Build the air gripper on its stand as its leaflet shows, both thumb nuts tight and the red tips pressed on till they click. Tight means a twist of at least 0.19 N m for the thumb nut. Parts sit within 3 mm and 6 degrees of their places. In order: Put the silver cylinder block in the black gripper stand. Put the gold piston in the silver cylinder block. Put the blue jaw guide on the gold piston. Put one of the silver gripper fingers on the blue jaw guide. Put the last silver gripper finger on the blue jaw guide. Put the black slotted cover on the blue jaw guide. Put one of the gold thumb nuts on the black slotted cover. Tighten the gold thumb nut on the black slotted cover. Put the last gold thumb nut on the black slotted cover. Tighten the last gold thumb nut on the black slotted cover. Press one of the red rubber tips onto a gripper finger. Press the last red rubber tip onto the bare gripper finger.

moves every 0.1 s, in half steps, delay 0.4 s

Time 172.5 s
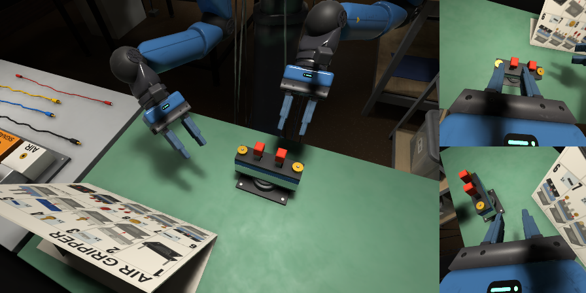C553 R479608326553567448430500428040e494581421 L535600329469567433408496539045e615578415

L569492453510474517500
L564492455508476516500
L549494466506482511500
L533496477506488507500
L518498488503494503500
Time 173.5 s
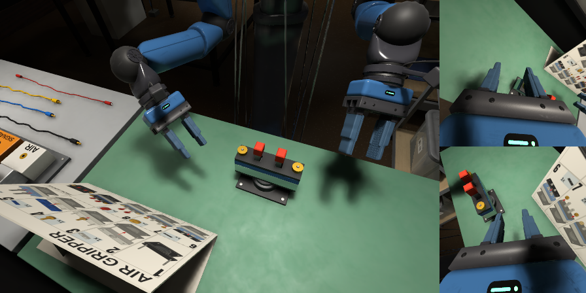C553 R479608326553567448430500428040e494581421 L561597310474570434405471506050e601579421

hold
hold
hold
hold
hold
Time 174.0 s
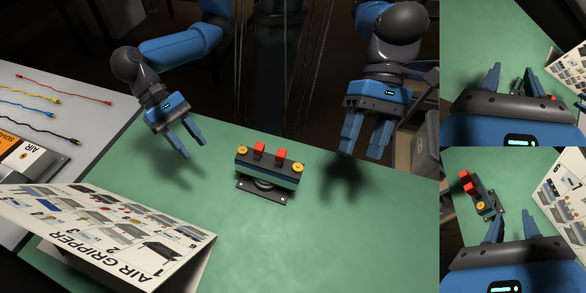C553 R479608326553567448430500428040e494581421 L561597310475570434405471506050e602579421

hold
hold
hold
hold
hold
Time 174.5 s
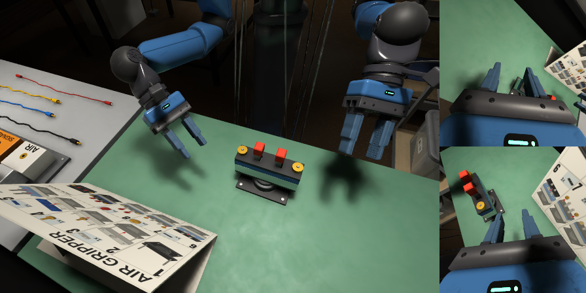C553 R479608326553567448430500428040e494581421 L561597310475570434405471506050e602579421

done
